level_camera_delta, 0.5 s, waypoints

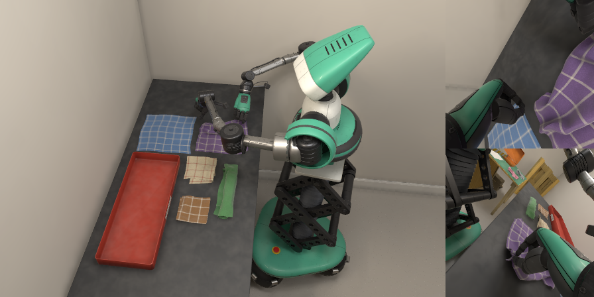R 99 1335 1416, -12 99 -9, -12 -10 -99, 0, tips 15 40 124, 16 56 124, 6 45 65, -10 42 58, -22 42 52. L -110 1332 1441, -31 94 -10, -12 -14 -98, 0, tips 13 -43 123, 17 -51 125, 6 -45 63, -10 -43 56, -22 -42 51. Base. Camera 2229, 0 74 68, 100 0 0

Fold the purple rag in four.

R502525524500500499500t501504499i500496499m500500500r500500500l501500499 L502524524500500501500t502500500i500501500m500501504r499502503l501501502 B500500500
